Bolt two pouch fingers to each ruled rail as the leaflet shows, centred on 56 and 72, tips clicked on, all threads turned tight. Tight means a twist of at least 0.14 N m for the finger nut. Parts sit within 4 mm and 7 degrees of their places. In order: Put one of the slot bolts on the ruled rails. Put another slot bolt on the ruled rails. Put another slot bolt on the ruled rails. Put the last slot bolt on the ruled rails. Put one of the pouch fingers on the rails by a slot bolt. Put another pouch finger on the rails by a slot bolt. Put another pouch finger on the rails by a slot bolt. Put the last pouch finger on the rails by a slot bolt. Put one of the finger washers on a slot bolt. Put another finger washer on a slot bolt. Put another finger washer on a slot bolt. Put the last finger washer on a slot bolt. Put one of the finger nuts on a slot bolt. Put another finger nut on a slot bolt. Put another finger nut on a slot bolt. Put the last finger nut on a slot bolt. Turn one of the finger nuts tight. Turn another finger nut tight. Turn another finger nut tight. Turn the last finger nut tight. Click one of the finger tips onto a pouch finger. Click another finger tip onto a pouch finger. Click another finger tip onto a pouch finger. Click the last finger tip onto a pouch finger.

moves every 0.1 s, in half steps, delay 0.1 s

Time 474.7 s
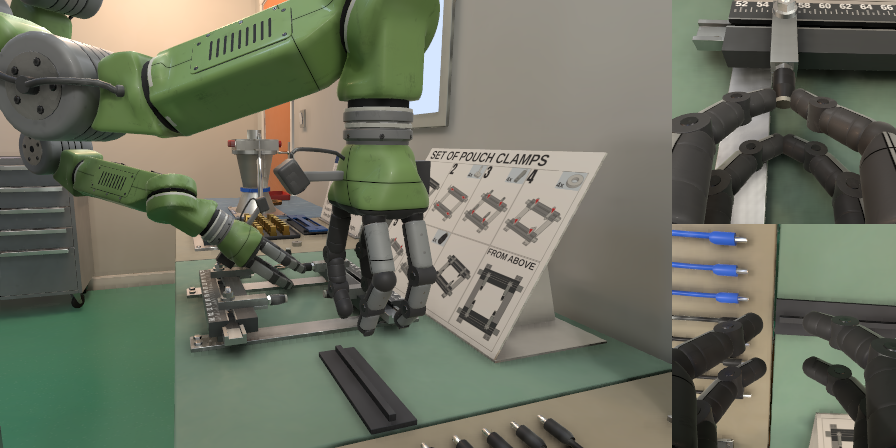C510 R510535348500600500459500591027t519478647i518521647m482522646r482478647e436486364 L482558452576559527533500406006t519510646i518488646m482495646r482505645e367502468

L497498501t500483492i500525487m500524486r500477487
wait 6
Lm500523486r500478487
Li500524488m500521487r500479487
Lt500492496i500512495m500509494r500491494
Lt500501500i500500501m500497500r500503500
Li500499500m500496501r500504501
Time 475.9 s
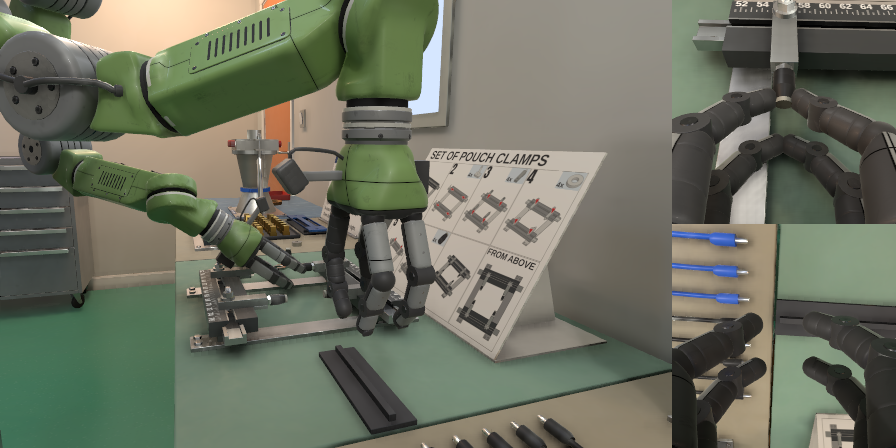C510 R510535348500600500459500591027t519478647i518521647m482522646r482478647e436486364 L482558452576559527533500405007t519511646i518488646m482494645r482506645e367502468

Lt500501500i500498500m500495501r500505501
Lt500501499i500498499
Lt500503499i500497499m500496500r500503500
Lt500509500i500492500m500486500r500511500
Lm500483501r500512501
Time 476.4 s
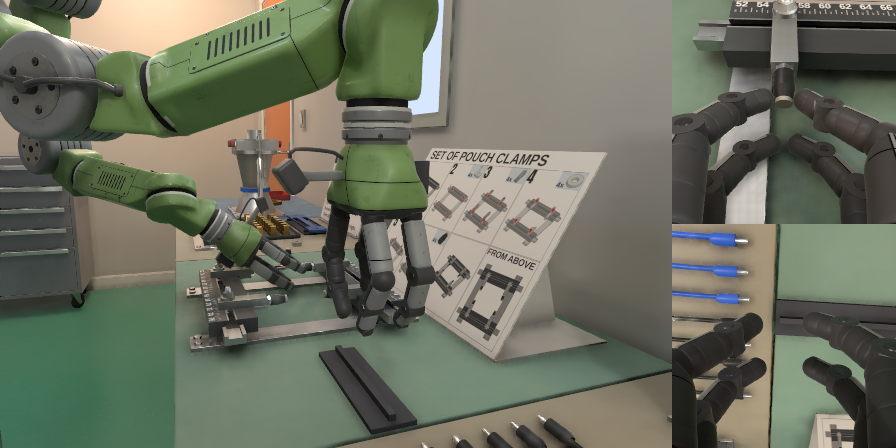C510 R510535348500600500459500591027t519478647i518521647m482522646r482478647e436486364 L482558452576559527533500405014t519515646i518484646m482490646r482511646e367502468

Lt500505500i500495500m500483501
Lt500501500m500487501
Lr500501500
Lm500495501
Lm500498502
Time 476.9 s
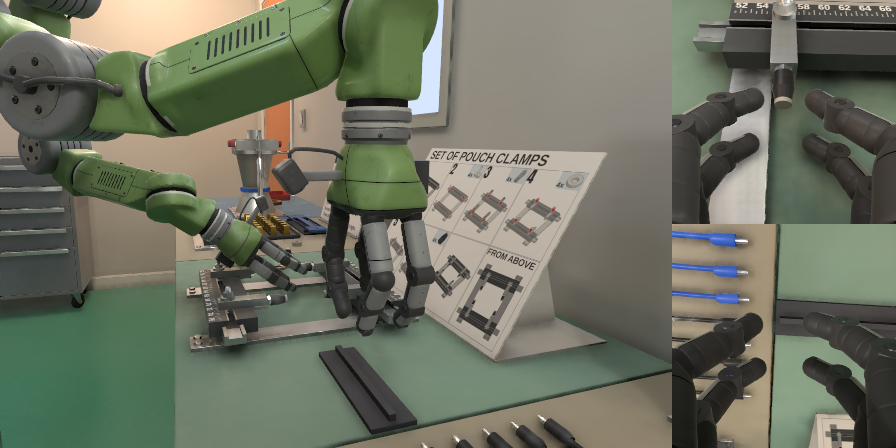C510 R510535348500600500459500591027t519478647i518521647m482522646r482478647e436486364 L482558452577559527533500405027t519521646i518478646m482474646r482522647e367502468

Lm500499502
L496488501m500500502
L494466500m500501501
L488454504492492497500m500504500
L479458516480484495500m500505499
L474472525470476494500
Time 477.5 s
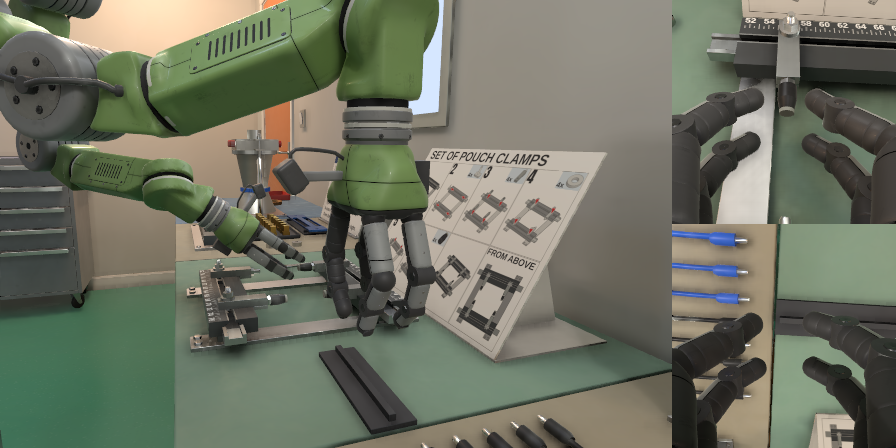C510 R510535348500600500459500591027t519478647i518521647m482522646r482478647e436486364 L480551452576559527536496407027t519521646i518478646m482475647r482522647e365500469

L473486529464470494500
L475494527461466490500
L475496527459464490500
L477496528457460489500
L479494529454454486500
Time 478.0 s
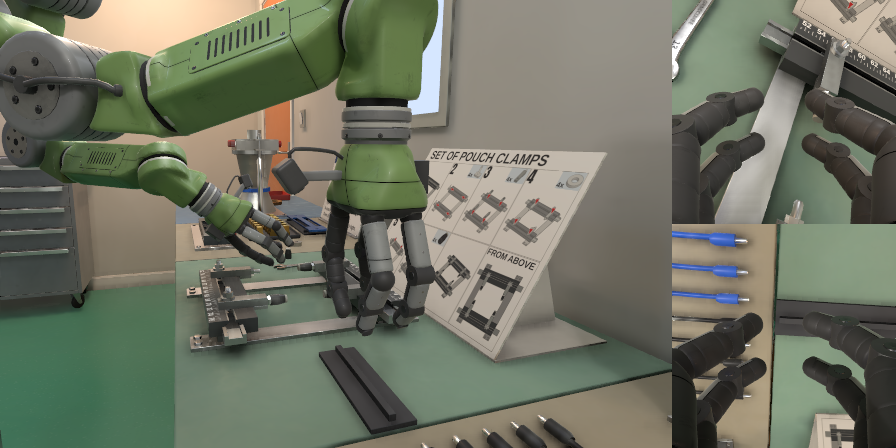C510 R510535348500600500459500591027t519478647i518521647m482522646r482478647e436486364 L473549460573563527559464428027t519521646i518478646m482478647r482522647e358499471

L481494529454450481500
L483496530454446480500
L487494531453440477500
L491494533454436473500
L496496537455434471500
